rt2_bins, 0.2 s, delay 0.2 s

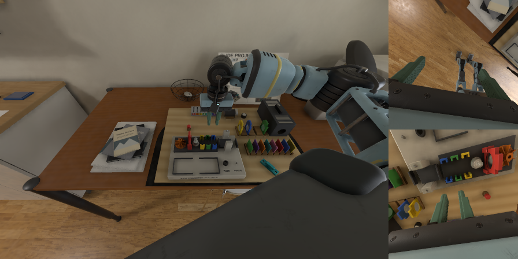R 501 -262 149, 0 0 -100, 40 92 0, 22. L 397 303 401, 0 0 -100, 0 -100 0, 110. Base. Head -24 47. Camera 180 -33 521, 62 -28 -73, -41 -91 0

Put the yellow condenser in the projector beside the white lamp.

0 128 84 120 128 128 128 204 128 128 128 128 128 128 0 128 128 128 128 128
